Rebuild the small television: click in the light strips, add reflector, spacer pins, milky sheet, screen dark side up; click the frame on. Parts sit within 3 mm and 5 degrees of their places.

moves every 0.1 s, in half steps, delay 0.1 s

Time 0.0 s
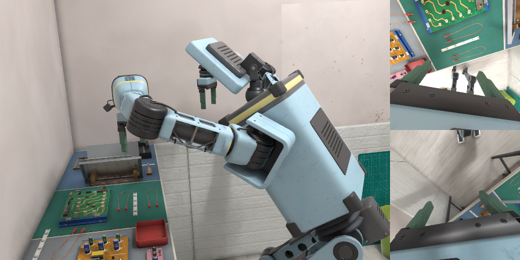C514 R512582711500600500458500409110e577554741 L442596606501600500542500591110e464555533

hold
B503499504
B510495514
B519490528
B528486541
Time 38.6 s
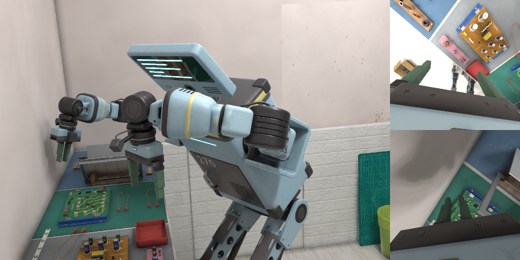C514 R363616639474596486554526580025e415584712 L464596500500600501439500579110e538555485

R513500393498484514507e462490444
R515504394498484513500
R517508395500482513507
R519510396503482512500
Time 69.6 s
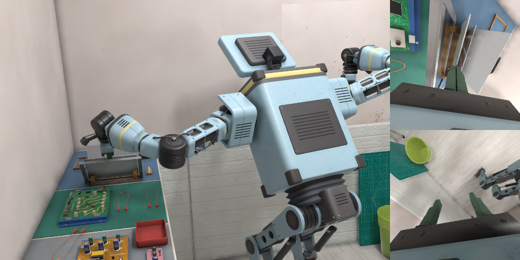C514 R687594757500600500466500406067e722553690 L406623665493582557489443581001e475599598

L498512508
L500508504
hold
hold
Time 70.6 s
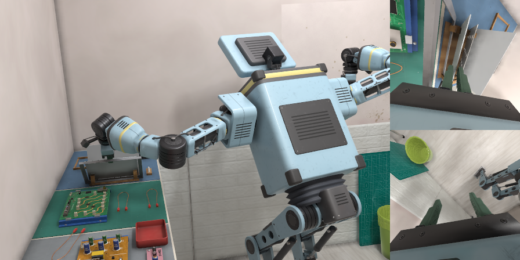C514 R687594757500600500466500406067e722553690 L406625666493582557489442581010e475600599

L502478487500500500503
L498474495505500503500e499506502
L496472505510500503500
L493476510511500501500
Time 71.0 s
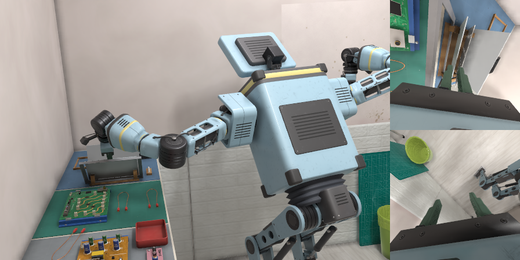C514 R687594757500600500466500406067e722553690 L406621665492581558489441580013e475600598

L495482511508500502500
L497492507
hold
hold
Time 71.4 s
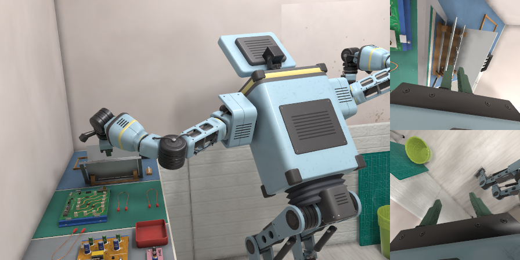C514 R687594757500600500466500406067e722553690 L405617666491577563490437577013e475600599

L500500500
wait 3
L497512512496500498496
L494526526492500498500
L494534531
L495534529
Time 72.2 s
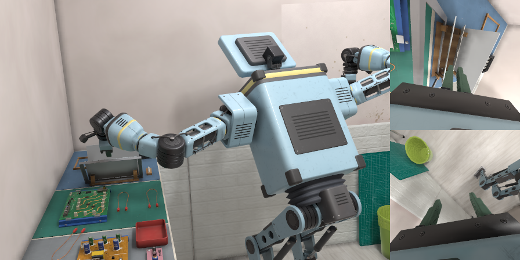C514 R687594757500600500466500406067e722553690 L404620669492579561489439578009e473599600

L498528523498500499500
L498522519
L497520516e497508505
L498518514
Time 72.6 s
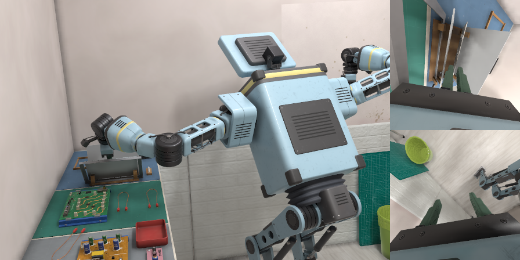C514 R687594757500600500466500406067e722553690 L403626675492580559489440579009e471599602

L498510508
hold
hold
L500498500500500500491
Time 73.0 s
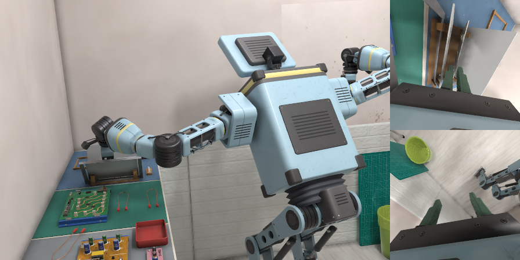C514 R687594757500600500466500406067e722553690 L403629677492580559489440579009e471600603

hold
hold
hold
hold
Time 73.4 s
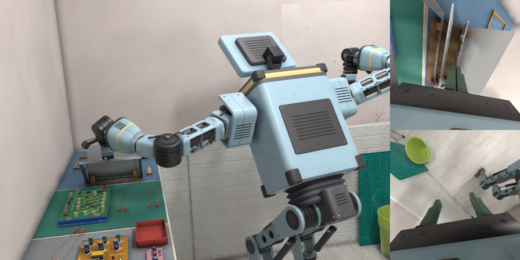C514 R687594757500600500466500406067e722553690 L403628677492580560489440579000e471600603

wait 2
L502484486504500502500
L505464471508500502500
L506452465506500501500
L506448465504498500500
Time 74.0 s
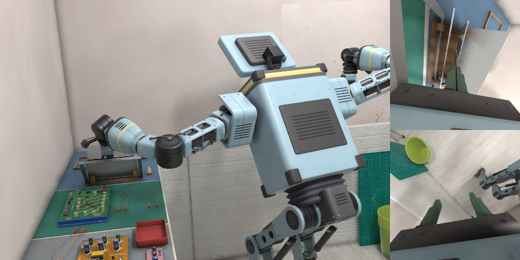C514 R687594757500600500466500406067e722553690 L403625674491578562490437577000e473600601

L508438470507496499500e508502493
L509426476512492499500e507506495
L511410485519486498500e507506495
L513402502523482498500
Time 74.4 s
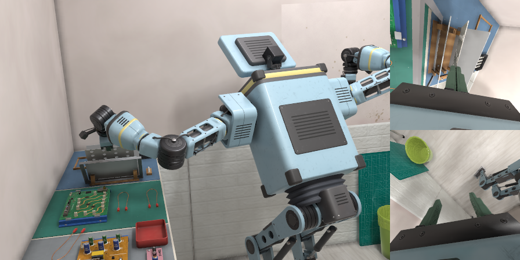C514 R687594757500600500466500406067e722553690 L405611667489574566487433573000e475600599

L511408532525476499500
L511426561526470497500
L509452584521468497500e496502505
L504476597516466499500e489496510
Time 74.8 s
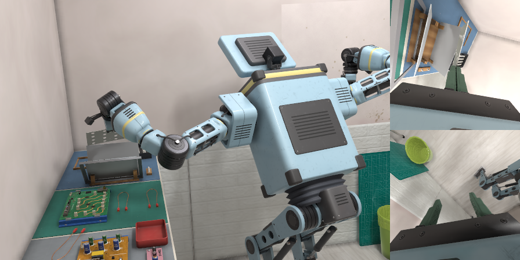C514 R687594757500600500466500406067e722553690 L408592673478561576474421556000e476600598

L502494603513466502500e486488511
L502506603508468502500e479482516
L503514601505468503500e470476526
L503522601505468504500e462472537
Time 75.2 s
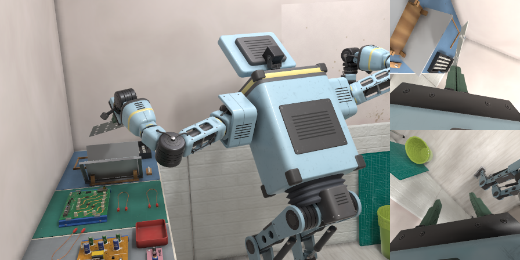C514 R687594757500600500466500406067e722553690 L409589695459554573462417540000e472598601

L504526597504470506500e458472546
L505528596504470506500e452474564
L506532594502470505500
L506534594501470507500
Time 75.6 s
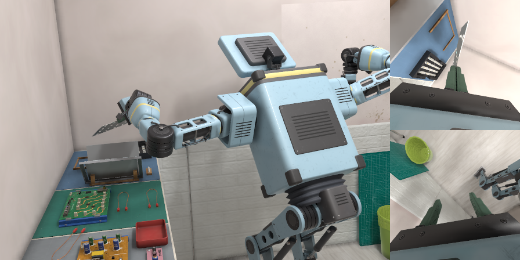C514 R687594757500600500466500406067e722553690 L410595717441551563457415529000e463592612

L507538592500468509500
L510538591500468509500
L511540587500468509500
L514542587500468509500
